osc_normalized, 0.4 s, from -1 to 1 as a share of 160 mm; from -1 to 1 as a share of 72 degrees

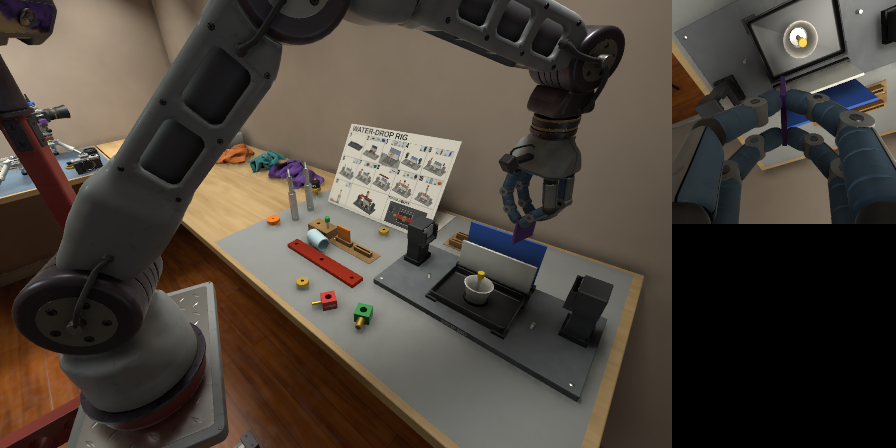R 975 -83 1001, 8 4 -100, -3 100 4, 0, tips 18 -7 146, 18 7 146, -18 7 146, -18 -7 146. Base. Camera 489 -401 1291, 30 80 -52, 92 -38 -6

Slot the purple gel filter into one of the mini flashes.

[0.268, -0.488, -0.143, -0.022, -0.021, 0.236, 1.00, 0.000, 0.000, 0.000, 0.000, 0.000, 0.000, 0.000, 0.000, 0.000, 0.000, 0.000, 0.000, 0.000, 0.000, 0.000]
